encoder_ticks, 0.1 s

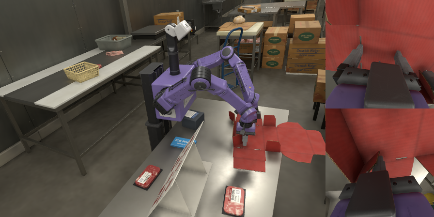R joints 133 11 24 102 -24 -49 -44, 492 -144 30, 0 2 -100, 99 10 0, 0. L joints 119 4 42 89 -42 -58 81, 522 29 16, 11 1 -99, 7 -100 0, 93. Torso joints 676. Base. Camera 571 -1236 883, -40 77 -49, 91 40 -12
3566,2170,2321,3211,1776,1495,1545,0,3404,2092,2523,3056,1569,1393,2973,93,676,0,0,2048

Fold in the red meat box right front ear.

3581,2306,2286,3238,1749,1512,1447,0,3389,2086,2517,3049,1559,1405,2972,94,675,0,0,2048
